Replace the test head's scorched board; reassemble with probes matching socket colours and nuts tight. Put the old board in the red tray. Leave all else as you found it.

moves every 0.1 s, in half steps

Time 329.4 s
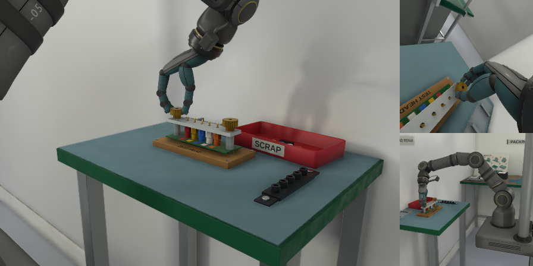C516 R490531411500600500410500544021t513522605i520555606m505555606e474472337

Rt500503499i500499500m500499499
Rt500509498i499498499m500497498
Rt501515496i499496498m500495497
Rt501516496i499494498m500494498
R500500500500504500500
R498498501500534500500
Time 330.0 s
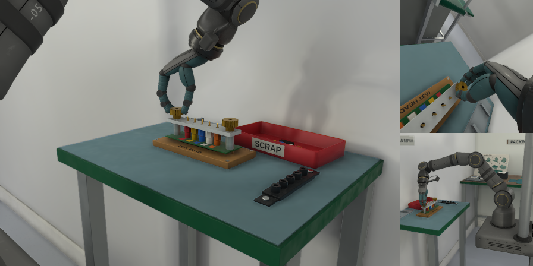C516 R490532411500600500411500546019t513524605i520555605m506555605e474472337

R498498501500570500500m499493498
R498498501500602500500
R500500500500620500500
R500500500500626500500
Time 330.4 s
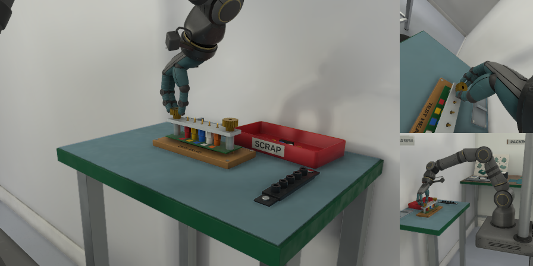C516 R490532411500600499450501586019t513523605i520554605m505554605e466465329

R500500500499628498500
R502500499501620497500
R501500497501610497500
R502500499502602499500
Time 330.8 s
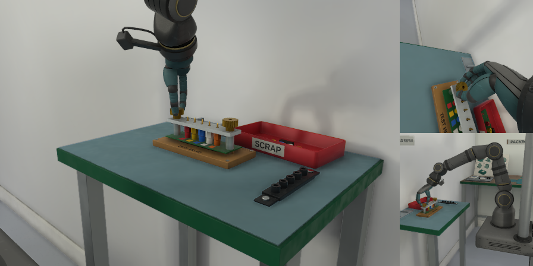C516 R490532411500600499509501600019t512524605i520555605m505555605e455459320

R500500500502596499500
R500500500502594499500
R500500500500598500500
R503500501500610500500
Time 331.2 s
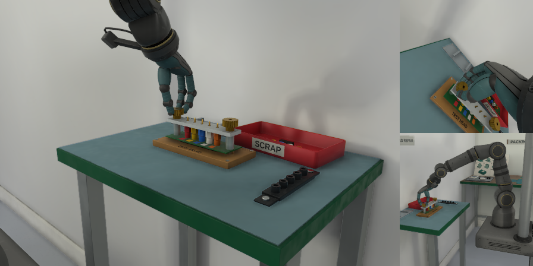C516 R489532411499600499560501580018t512525605i520555605m505556606e451459319

R503500501501622497500
R503500501500628496500
R504500500500630496500
R504500500498630496500
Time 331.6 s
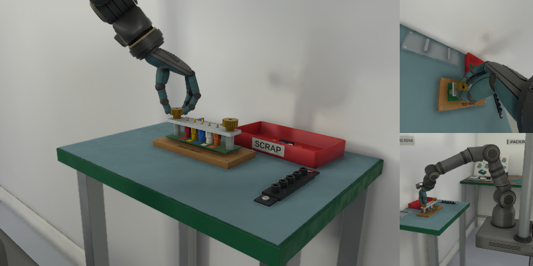C516 R490532411499600500599501512019t512524605i520555605m505555606e450462329

R504500498499628498500
R502500499497628499500t503514496i499493498
R502500499497626499500
R502500499497624499500
